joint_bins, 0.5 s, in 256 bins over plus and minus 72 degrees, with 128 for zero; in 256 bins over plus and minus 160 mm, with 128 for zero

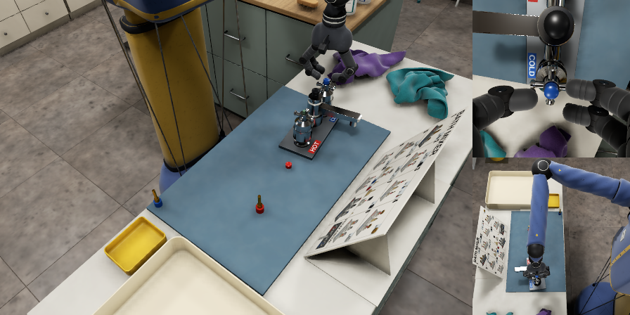R joints 100 8 -113 111 -67 2 -6, 599 111 158, 0 0 -100, -95 -30 0, 28, tips 0 -26 159, 15 24 160, -15 24 160. Torso joints 854. Camera 1188 -670 885, -54 39 -74, 64 76 -7

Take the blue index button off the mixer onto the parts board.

126 127 127 127 128 126 128 46 128 128 128 128 128 128 128 128 128 128
